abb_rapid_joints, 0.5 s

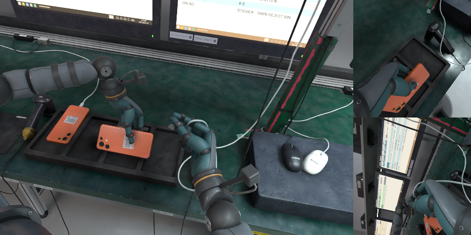R joints 26 70 -57 115 -123 -28 -67, 438 -114 1050, 14 93 35, 98 -8 -17, 0, tips 9 45 123, 17 50 125, 7 45 63, -10 43 56, -22 42 51. L joints 62 25 -64 73 75 -80 44, 471 39 866, -57 -31 -76, -82 14 56, 3, tips 18 -46 122, 22 -67 127, 4 -61 126, -13 -58 122, -25 -51 106. Torso joints 730. Camera 70 -272 1409, 69 29 -66, 45 -89 8
T_ROB_R: MoveAbsJ [25.6,69.7,-57.1,114.6,-123.1,-27.6,-66.9], vmax, fine, tool0;
T_ROB_R: g_MoveTo 0.0;
T_ROB_R: Set_thumb [8.9,45.1,122.7];
T_ROB_R: Set_index [16.9,50.1,124.5];
T_ROB_R: Set_middle [6.6,44.8,62.7];
T_ROB_R: Set_ring [-9.8,42.6,56.2];
T_ROB_R: Set_little [-21.6,41.6,51.2];
T_ROB_L: MoveAbsJ [62.1,24.8,-64.0,72.6,75.0,-79.8,44.2], vmax, fine, tool0;
T_ROB_L: g_MoveTo 3.3;
T_ROB_L: Set_thumb [17.7,-46.0,122.4];
T_ROB_L: Set_index [22.0,-67.4,127.5];
T_ROB_L: Set_middle [4.0,-61.1,126.3];
T_ROB_L: Set_ring [-12.8,-57.8,122.0];
T_ROB_L: Set_little [-25.1,-50.9,106.4];
Set_torso [730.0];

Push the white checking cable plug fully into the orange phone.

T_ROB_R: MoveAbsJ [25.7,69.7,-57.2,114.6,-123.3,-27.6,-66.8], vmax, fine, tool0;
T_ROB_R: Set_thumb [16.1,58.8,117.7];
T_ROB_R: Set_index [19.0,37.0,118.8];
T_ROB_R: Set_middle [6.6,44.8,62.2];
T_ROB_R: Set_ring [-9.9,42.7,56.1];
T_ROB_R: Set_little [-21.9,41.5,51.5];
T_ROB_L: MoveAbsJ [61.5,24.6,-64.1,72.1,74.5,-79.1,44.3], vmax, fine, tool0;
T_ROB_L: g_MoveTo 0.0;
T_ROB_L: Set_thumb [17.6,-58.5,116.6];
T_ROB_L: Set_index [21.6,-59.3,125.8];
T_ROB_L: Set_middle [4.1,-57.9,124.6];
T_ROB_L: Set_ring [-12.8,-57.7,122.0];
T_ROB_L: Set_little [-23.6,-48.6,106.0];
